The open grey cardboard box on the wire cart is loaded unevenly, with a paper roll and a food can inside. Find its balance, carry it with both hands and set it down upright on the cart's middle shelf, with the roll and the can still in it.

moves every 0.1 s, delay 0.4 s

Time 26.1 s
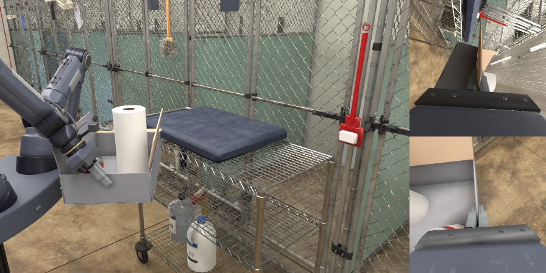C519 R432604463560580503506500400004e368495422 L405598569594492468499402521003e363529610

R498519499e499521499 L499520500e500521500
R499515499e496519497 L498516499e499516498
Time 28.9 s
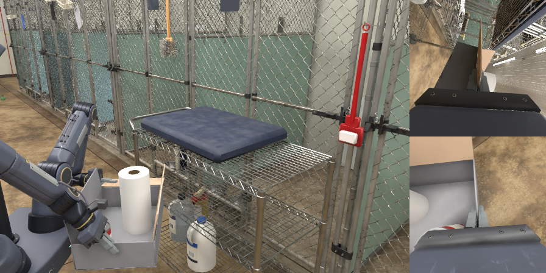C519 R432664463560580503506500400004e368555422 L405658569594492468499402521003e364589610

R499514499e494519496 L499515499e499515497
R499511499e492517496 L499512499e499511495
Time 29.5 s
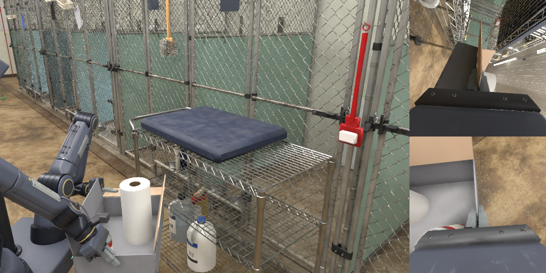C519 R432676463560580503506500400004e367567422 L405670569594492468499402521003e363600609

hold
R510499507501499500500 L508500506501500500500
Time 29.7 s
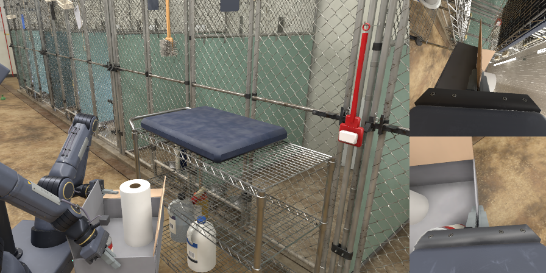C519 R432677463560580503506500400004e366570421 L405672569594492468499402521003e363602608

R522499515 L518500514501499500500
R532499522501498500500 L528501521
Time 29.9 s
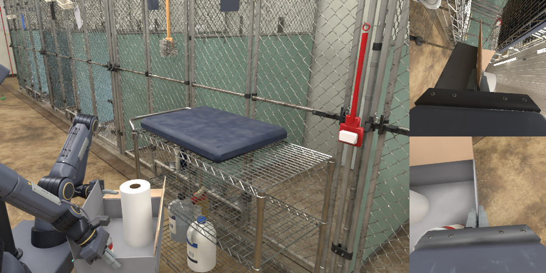C519 R432678463560580503506500400004e366571421 L405672569594492468499402521003e363602608

R537499525 L533500524501499499500
R541499527 L537500526
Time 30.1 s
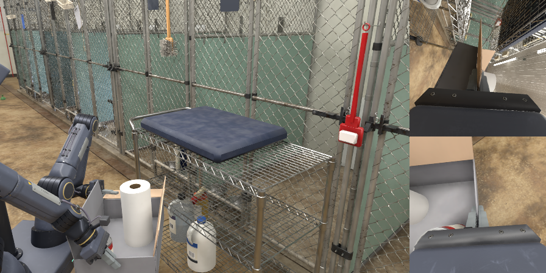C519 R432678464560580503506500400004e366571421 L405672569594492468499402521003e363602608

R543499529501498500500 L539500528501499500500
R545498531 L540500529
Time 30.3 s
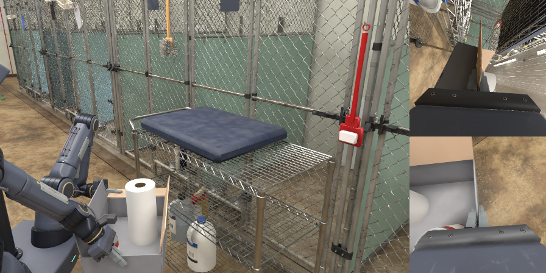C519 R438678468560580504507500400004e370572424 L410672572595492469499402521003e365601607

R546498531 L541500530501499499500
R544498529501498499500 L540500528501499499500
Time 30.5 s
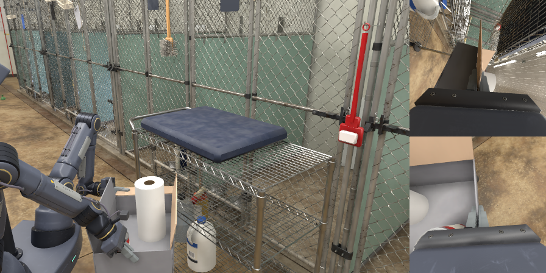C519 R447678473560580504508500400004e377574427 L418672578595492470499402521003e368600606

R542499528 L538500527
R541499528 L537500527501499499500
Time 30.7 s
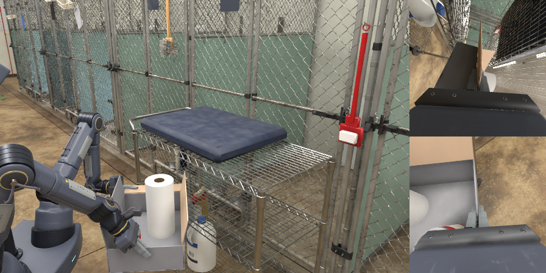C519 R456679479559580505509500400004e384576431 L426673584595492471499402521003e371599604

R541498528501499500500 L537500526
R543498529501499500500 L540500528
